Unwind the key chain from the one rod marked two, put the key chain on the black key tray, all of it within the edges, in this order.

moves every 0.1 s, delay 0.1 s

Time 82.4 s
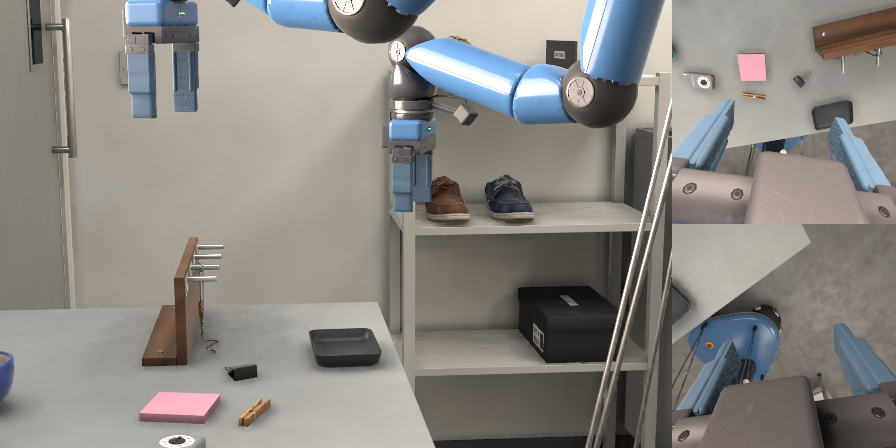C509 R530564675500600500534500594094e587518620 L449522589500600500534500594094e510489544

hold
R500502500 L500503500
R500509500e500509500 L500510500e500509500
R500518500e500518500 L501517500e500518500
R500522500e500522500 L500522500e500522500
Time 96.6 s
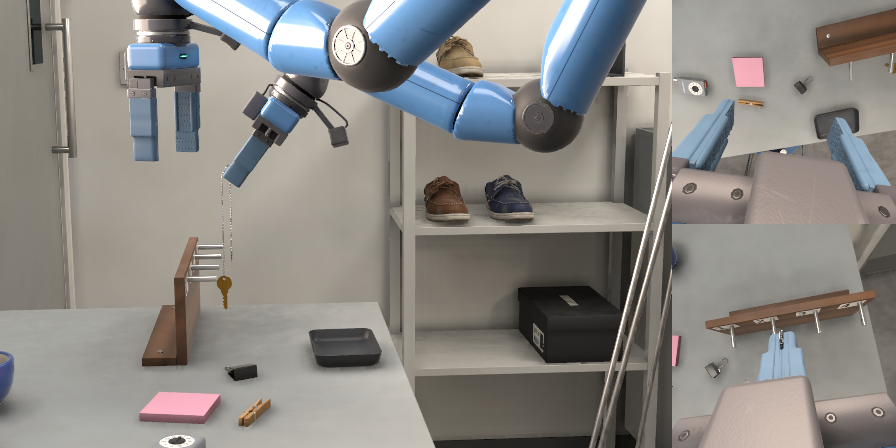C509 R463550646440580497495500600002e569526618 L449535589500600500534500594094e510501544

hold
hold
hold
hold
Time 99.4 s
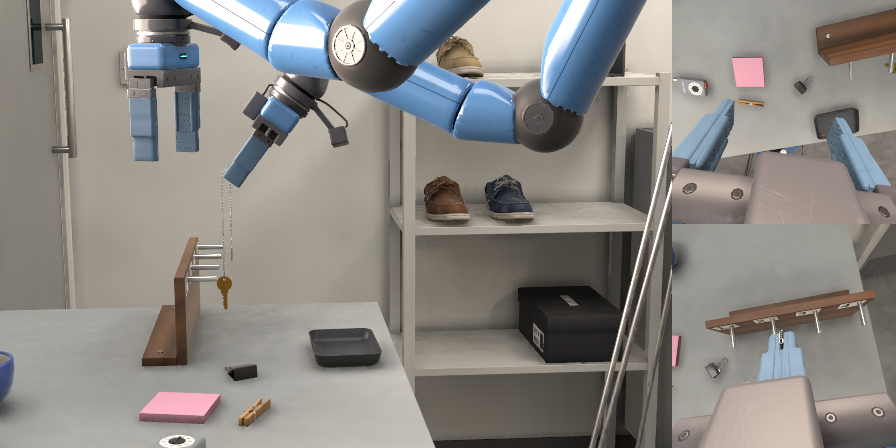C509 R463550646440580497495500600002e569526618 L449535589500600500534500594094e510501544

hold
hold
hold
hold
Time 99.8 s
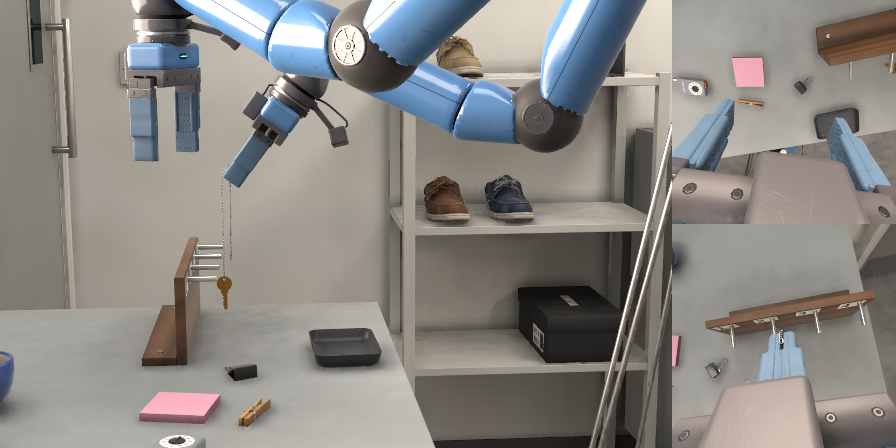C509 R463550646440580497495500600002e569526618 L449535589500600500534500594094e510501544

hold
hold
hold
hold
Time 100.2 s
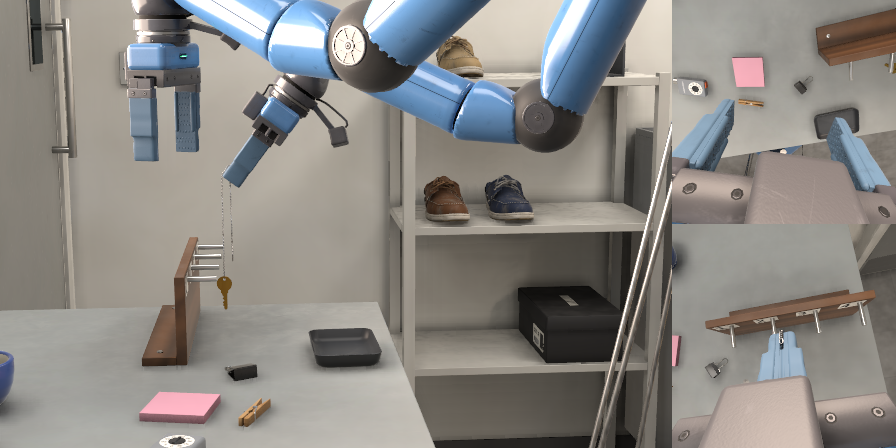C509 R463550646440580497495500600002e569526618 L449535589500600500534500594094e510501544

hold
hold
hold
hold
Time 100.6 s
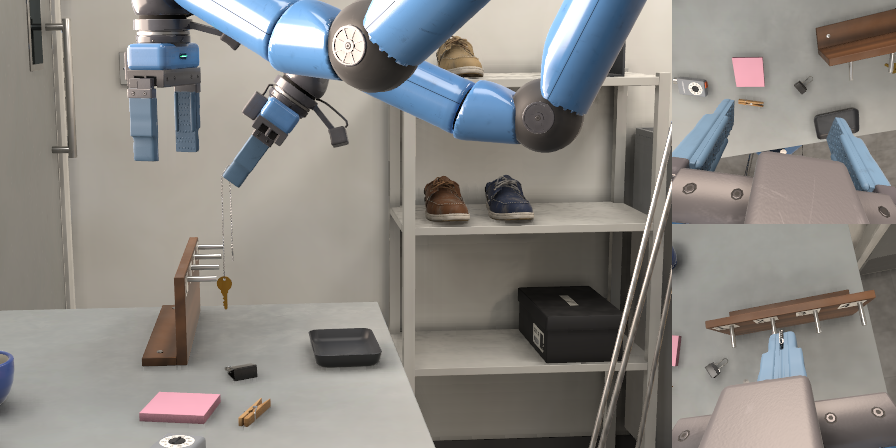C509 R463550646440580497495500600002e569526618 L449535589500600500534500594094e510501544

hold
hold
hold
hold
hold
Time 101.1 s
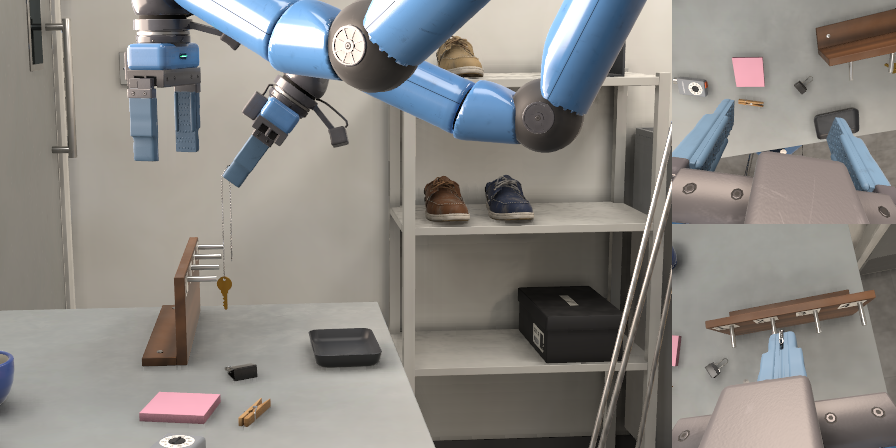C509 R463550646440580497495500600002e569526618 L449535589500600500534500594094e510501544

hold
hold
hold
hold
hold
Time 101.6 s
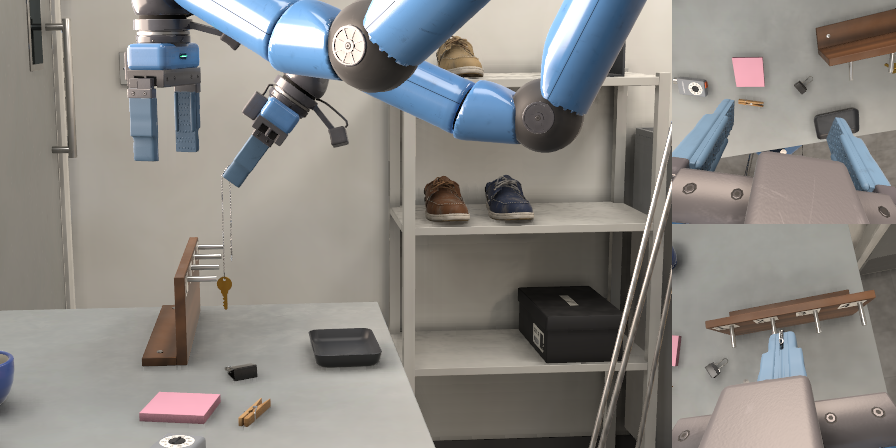C509 R463550646440580497495500600002e569526618 L449535589500600500534500594094e510501544

hold
hold
hold
hold
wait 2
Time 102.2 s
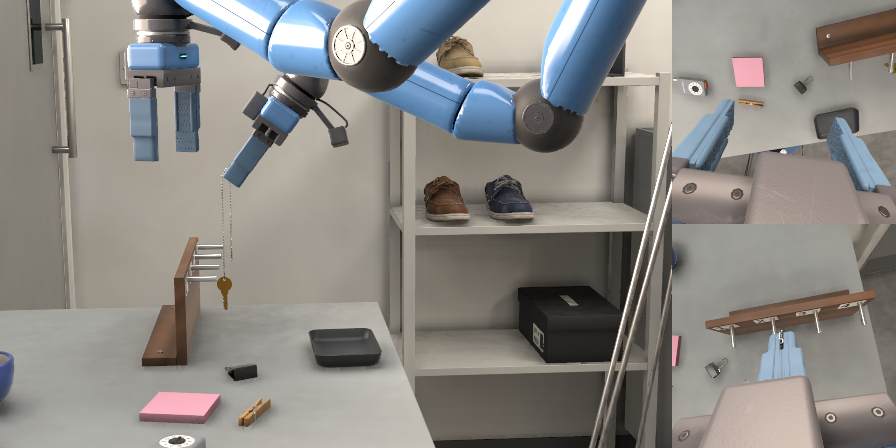C509 R463550646440580497495500600002e569526618 L449535589500600500534500594094e510501544

R511500495500500499500
R523500489500500498500
R535500484500500497500
R543500480500499496500
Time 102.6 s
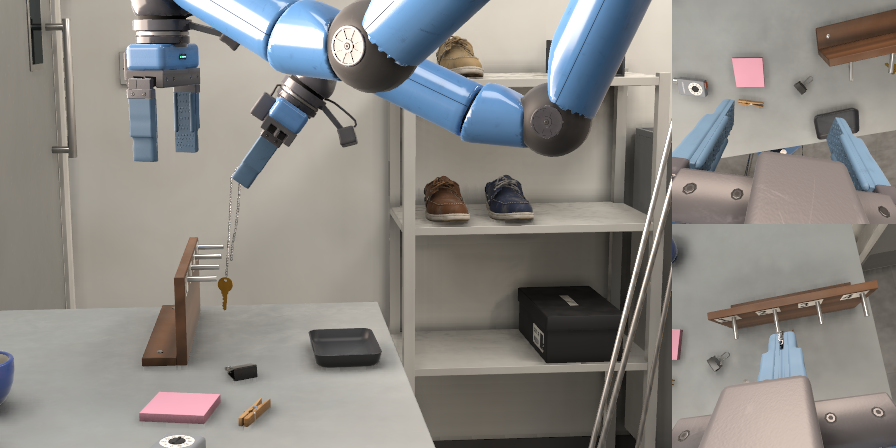C509 R468551644441581497495500600002e573527617 L449535589500600500534500594094e510501544

R546501478500499495500
R546501479500500494500
R546501479500500494500
R545501479500500495500
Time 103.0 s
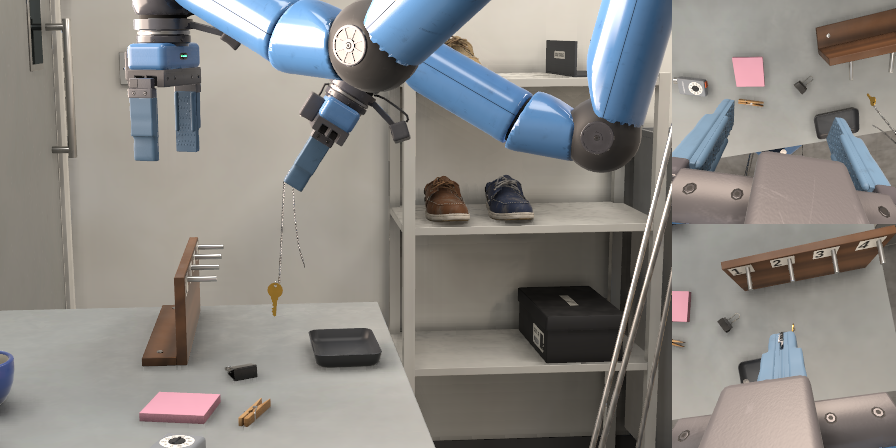C509 R488551635447585497495500600002e588532610 L449535589500600500534500594094e510501544

R537501483500500496500
R527501488500500497500
R515501493500500498500
hold
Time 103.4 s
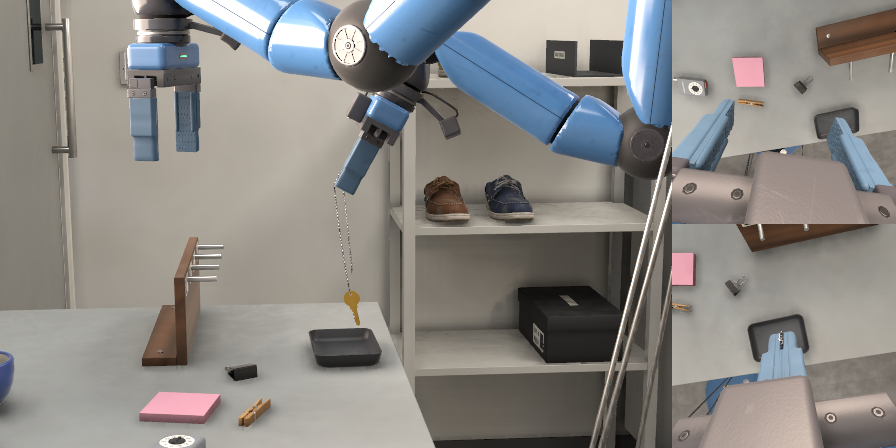C509 R504551627452588498495500600002e601533605 L449535589500600500534500594094e510501544

hold
hold
hold
hold
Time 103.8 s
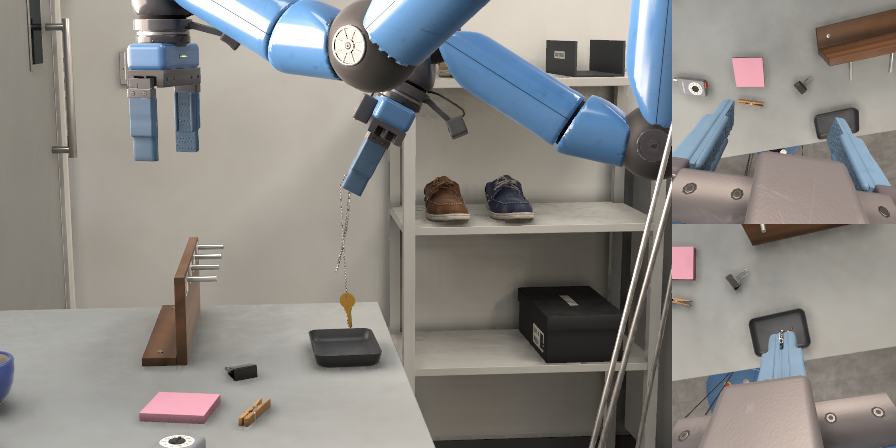C509 R505551627453588498495500600002e601533605 L449535589500600500534500594094e510501544

hold
hold
hold
hold
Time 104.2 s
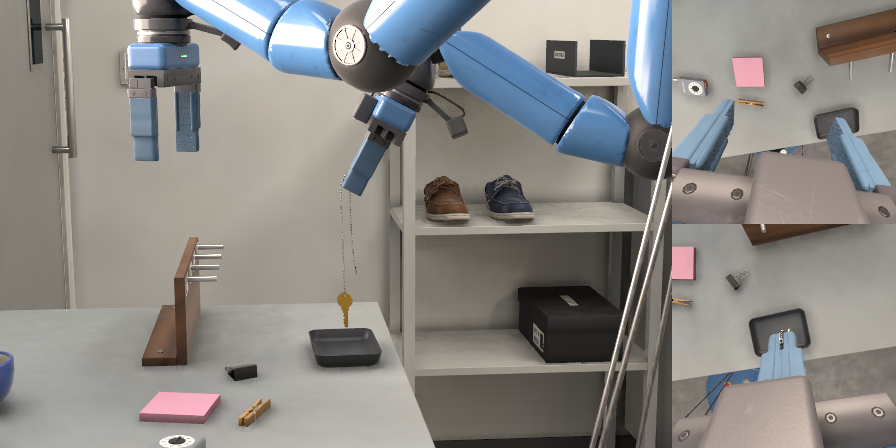C509 R505551627453588498495500600002e601533605 L449535589500600500534500594094e510501544

hold
hold
hold
hold
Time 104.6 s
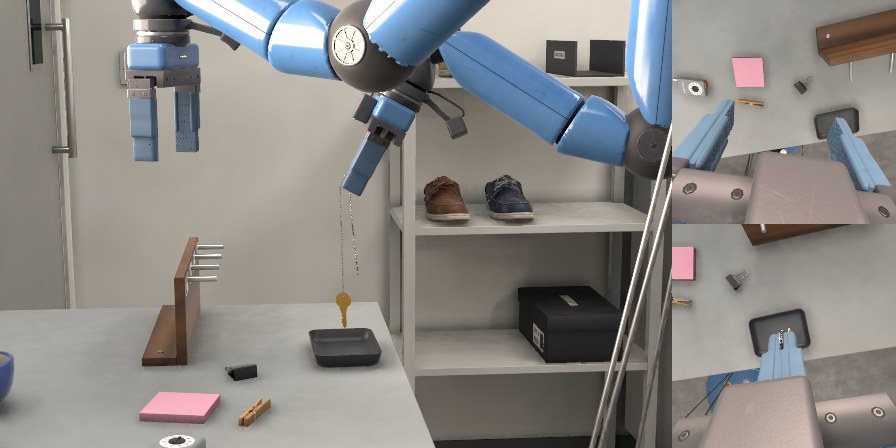C509 R505551627453588498495500600002e601533605 L449535589500600500534500594094e510501544

hold
hold
hold
hold
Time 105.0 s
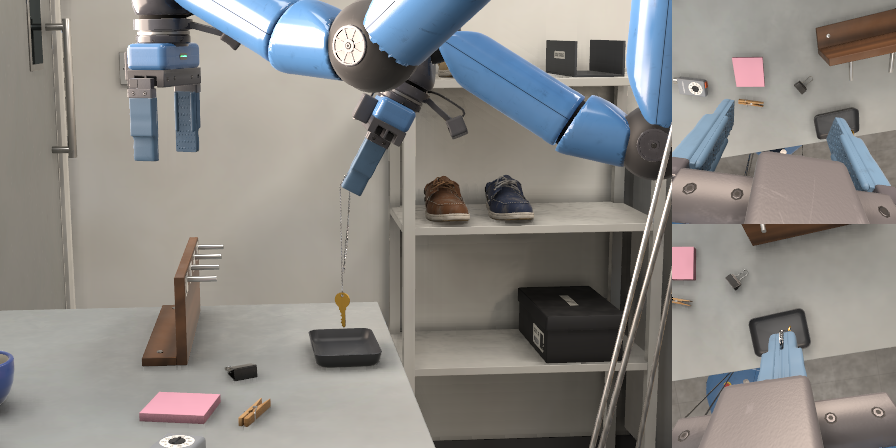C509 R505551627453588498495500600002e601533605 L449535589500600500534500594094e510501544

hold
hold
hold
hold
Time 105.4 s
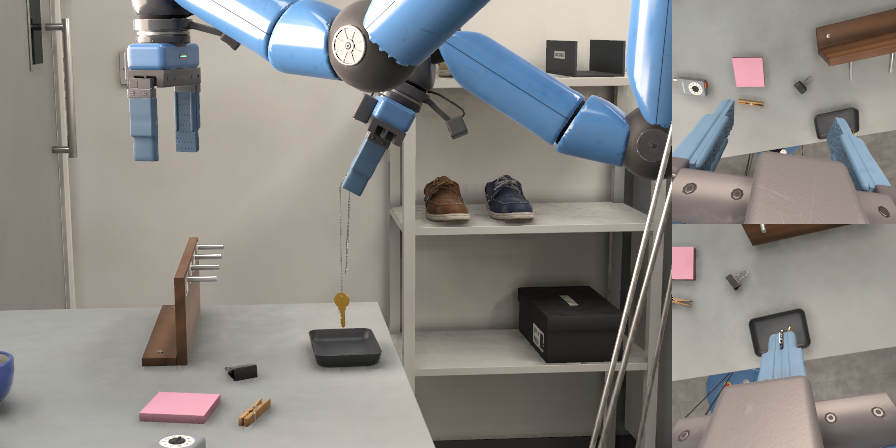C509 R505551627453588498495500600002e601533605 L449535589500600500534500594094e510501544

hold
hold
hold
hold
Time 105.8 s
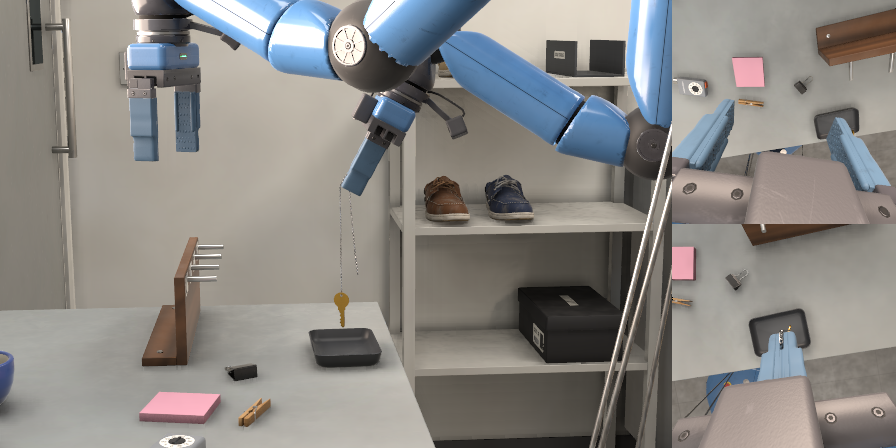C509 R505551627453588498495500600002e601533605 L449535589500600500534500594094e510501544

hold
hold
hold
hold
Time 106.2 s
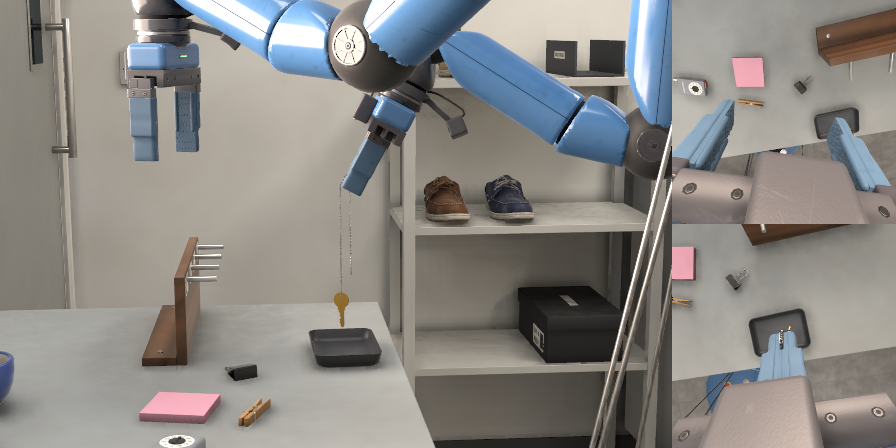C509 R505551627453588498495500600002e601533605 L449535589500600500534500594094e510501544

hold
hold
hold
hold
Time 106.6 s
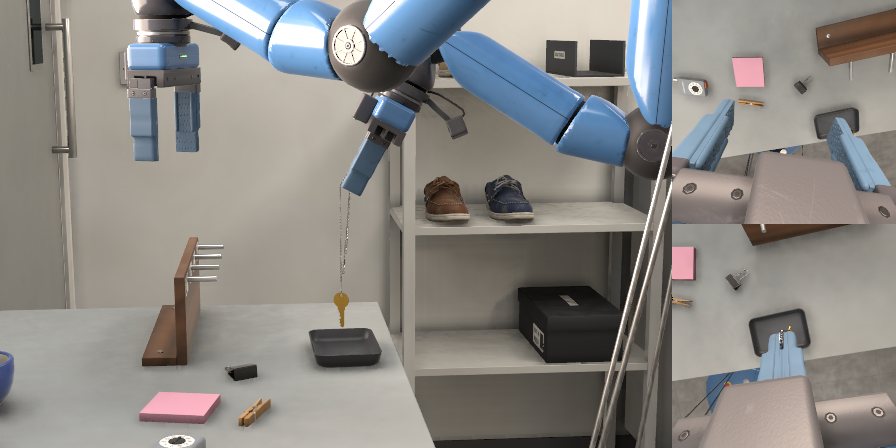C509 R505551627453588498495500600002e601533605 L449535589500600500534500594094e510501544

hold
hold
hold
hold
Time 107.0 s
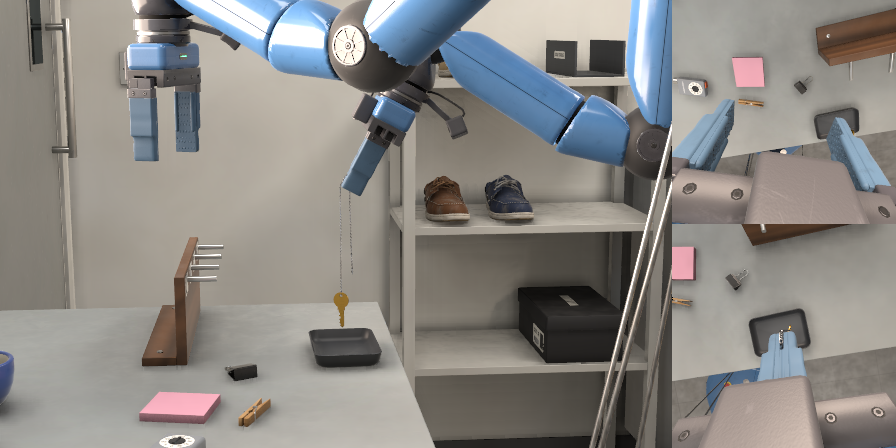C509 R505551627453588498495500600002e601533605 L449535589500600500534500594094e510501544

hold
R500502498
R501506495
R501512491500500499500
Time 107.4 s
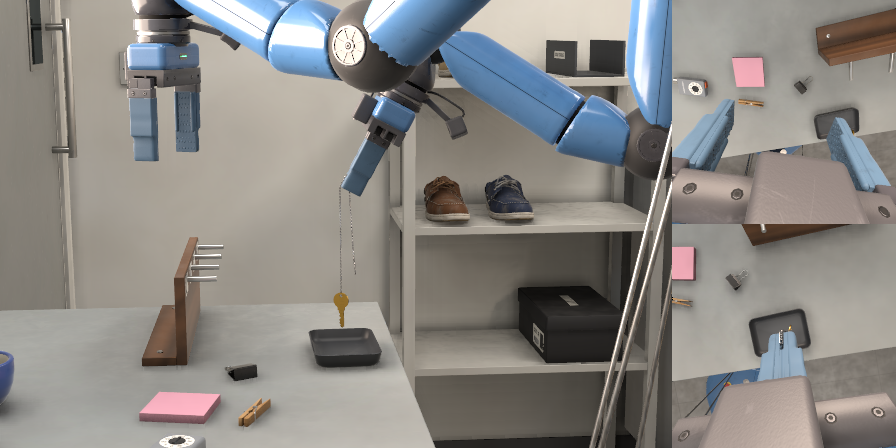C509 R505552626453588498495500600002e602533605 L449535589500600500534500594094e510501544

R501515488
R502517487500500499500
R502517487500500499500
R502517486
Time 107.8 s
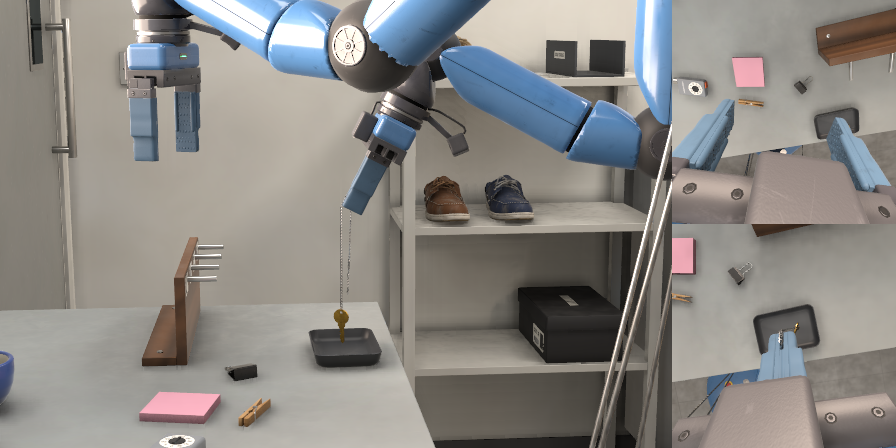C509 R505558622454589498495500600002e605533604 L449535589500600500534500594094e510501544

R501518487500500499500
R501519489
R501520492500500498500
R499524500
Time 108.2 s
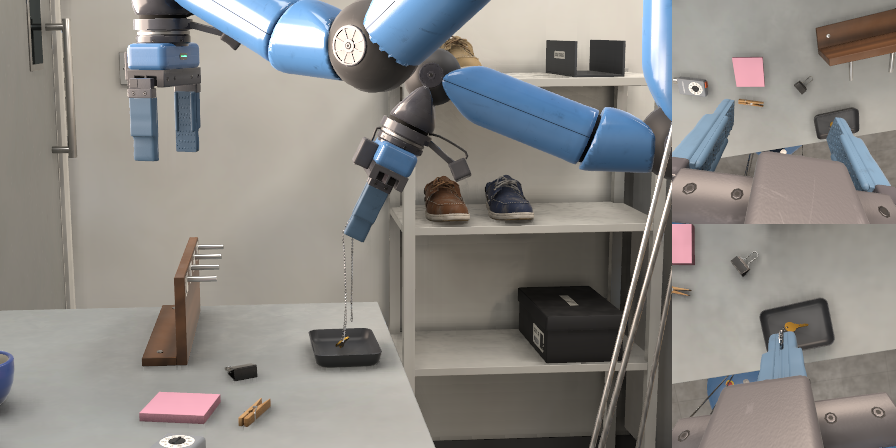C509 R506566616455589498495500600002e608533603 L449535589500600500534500594094e510501544

R497528507500500498500
R496531511500500498500
R497532513500500498500
R498533511500500498500
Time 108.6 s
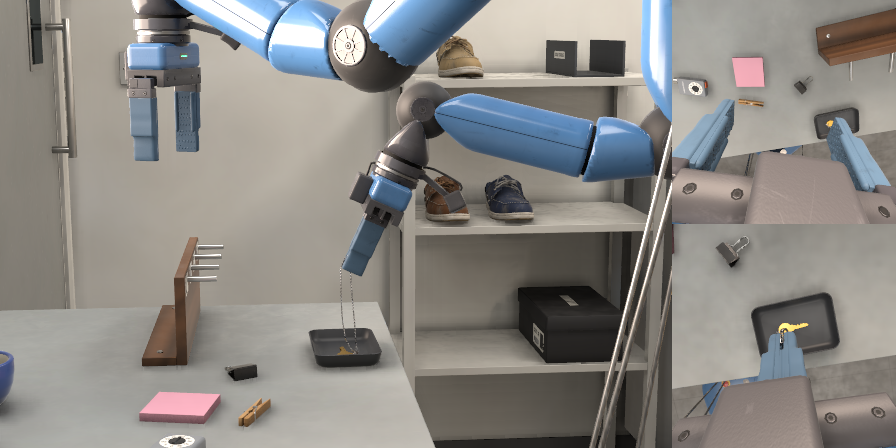C509 R505579618458591498495500600002e607533603 L449535589500600500534500594094e510501544

R499534508501500498500
R500533506501500498500
R500531506
R500524505500500499500
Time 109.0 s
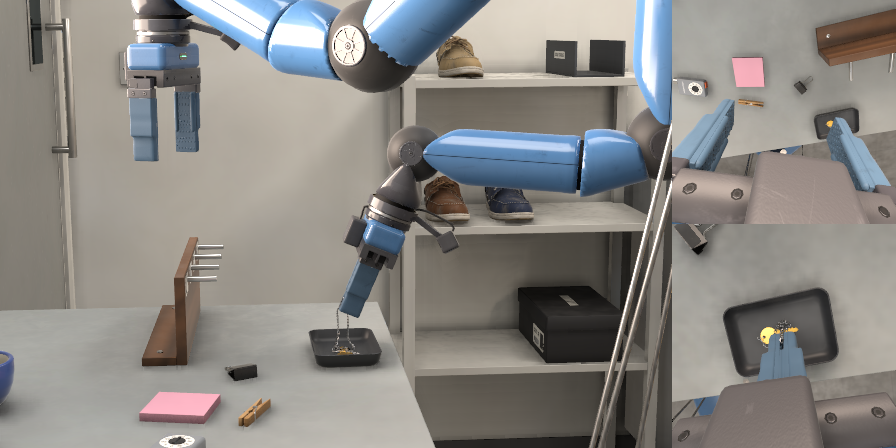C509 R504594622462592498495500600002e604533604 L449535589500600500534500594094e510501544

R501516503
R500508501
hold
hold
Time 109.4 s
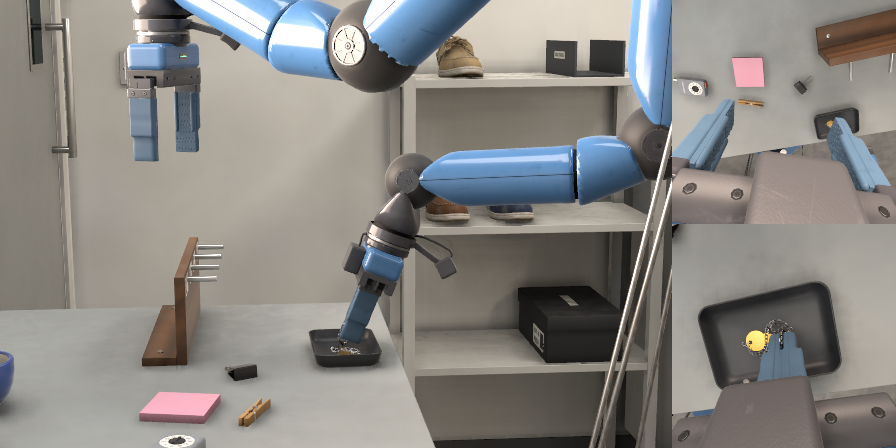C509 R504602624462593498495500600002e602533605 L449535589500600500534500594094e510501544

hold
R501500500
R501500500500500500528
hold
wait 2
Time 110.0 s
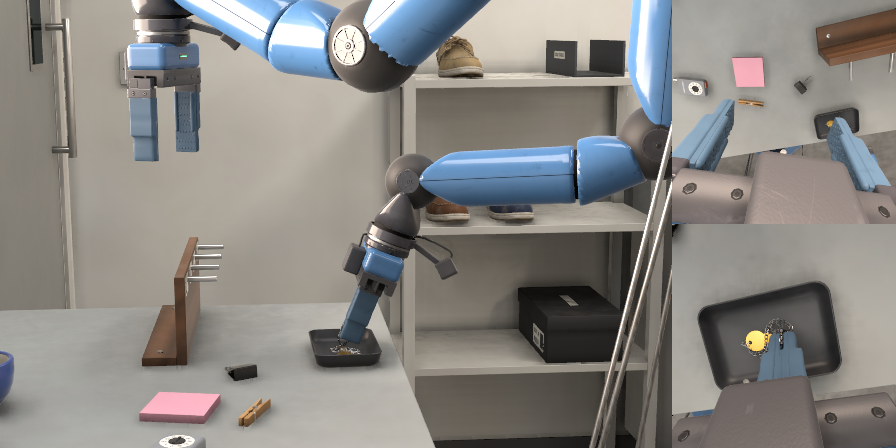C509 R504602624462593498495500600002e602533605 L449535589500600500534500594094e510501544

hold
hold
R500499500
R502494500
